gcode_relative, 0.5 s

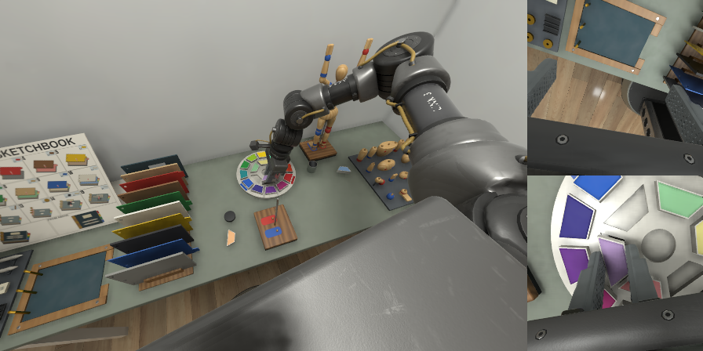R 507 -231 49, 7 25 -97, 97 -26 0, 22. L 456 440 310, 0 0 -100, 0 -100 0, 110. Base. Head -25 53. Camera 117 -31 636, 54 -25 -80, -42 -91 0

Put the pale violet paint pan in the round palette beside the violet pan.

T1 G91 G1 X-0.6 Y0.6 Z-17.5 A-0.5 B0.2 C-0.5 S17.3
